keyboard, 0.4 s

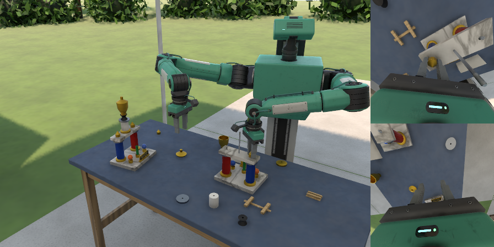R -36 596 1257, 0 100 0, -61 0 -79, 44. L 267 696 1191, 1 100 0, -24 0 97, 24. Base. Camera 869, -1 42 91, 100 3 0

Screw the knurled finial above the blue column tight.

L> e43 x6
